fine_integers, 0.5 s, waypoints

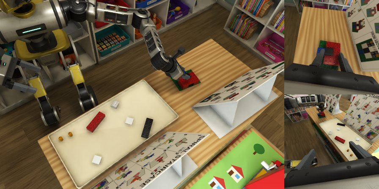R 362 -43 238, 31 76 -57, 95 -25 19, 110. L 472 589 78, 6 72 -69, 100 -8 0, 46. Camera 973 78 902, -48 27 -83, 44 90 4
36232,-4269,23843,-18755,-16005,-11407,11000,47165,58872,7806,-18223,-16831,-7839,4559

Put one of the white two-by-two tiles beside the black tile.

36241,-4292,23820,-18757,-16001,-11406,11000,52191,39460,9133,-21546,-13747,-9125,4559
